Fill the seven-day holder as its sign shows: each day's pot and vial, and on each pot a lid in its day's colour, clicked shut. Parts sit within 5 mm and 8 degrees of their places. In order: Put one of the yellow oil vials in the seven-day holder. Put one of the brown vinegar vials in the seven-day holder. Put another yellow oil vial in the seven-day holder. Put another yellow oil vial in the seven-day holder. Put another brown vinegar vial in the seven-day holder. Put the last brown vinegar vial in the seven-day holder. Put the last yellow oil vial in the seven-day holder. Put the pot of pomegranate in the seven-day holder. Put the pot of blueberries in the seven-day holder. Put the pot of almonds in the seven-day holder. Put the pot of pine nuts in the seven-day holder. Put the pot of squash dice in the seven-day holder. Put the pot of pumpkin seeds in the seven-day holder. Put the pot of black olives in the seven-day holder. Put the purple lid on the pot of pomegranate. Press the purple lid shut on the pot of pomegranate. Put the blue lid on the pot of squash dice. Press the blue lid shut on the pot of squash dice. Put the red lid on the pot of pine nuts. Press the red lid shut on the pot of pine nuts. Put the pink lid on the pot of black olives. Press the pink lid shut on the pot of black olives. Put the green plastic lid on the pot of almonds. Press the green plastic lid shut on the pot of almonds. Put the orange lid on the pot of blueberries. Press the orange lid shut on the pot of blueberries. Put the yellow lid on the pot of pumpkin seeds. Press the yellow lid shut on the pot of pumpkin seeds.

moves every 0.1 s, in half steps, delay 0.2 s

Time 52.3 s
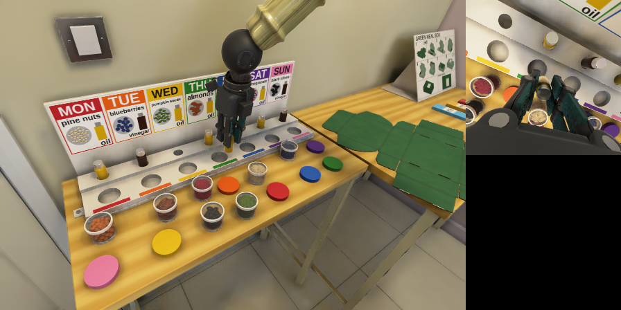C538 R498591388491599511576499565024e593454380

R398492503500502503500
R411502503501502501500
R426512501500502500500e447544490
R453520501e464536498
R479520503e482522500
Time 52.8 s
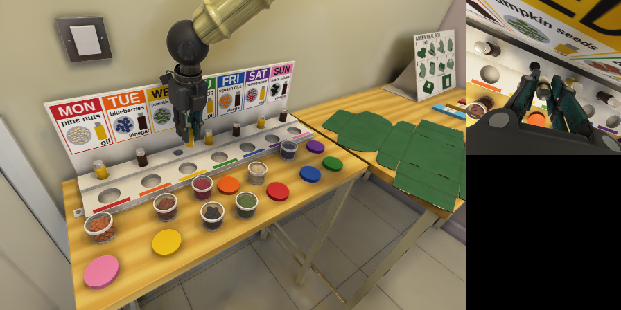C538 R471589389492599511578500563024e575465376

R494512500e494508500
Re500502500
R500498500501500501500
hold
hold
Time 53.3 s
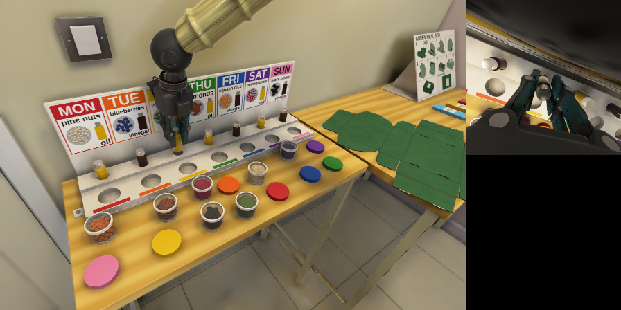C538 R464593389491599511578500563024e570470376

R501506499
R501516499
R501526499
R500530500
R500528500
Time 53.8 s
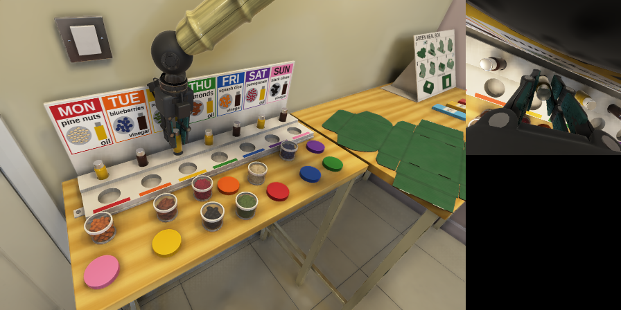C538 R464595389491599512578500563024e569471375

R500522500
R500514500
R500508500499500499518
R501504499
hold
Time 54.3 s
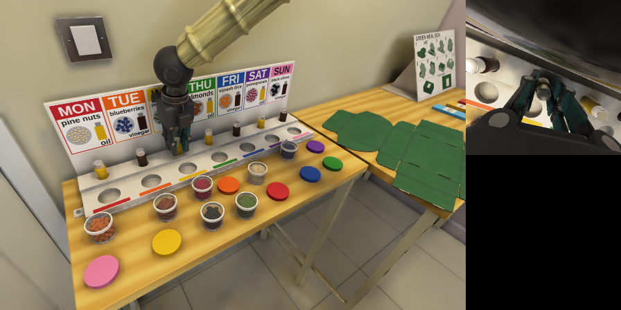C538 R464601389491599511578500563024e567474376

hold
hold
hold
R500488500e507496504
R500476500e510490504
R501458499e515478498
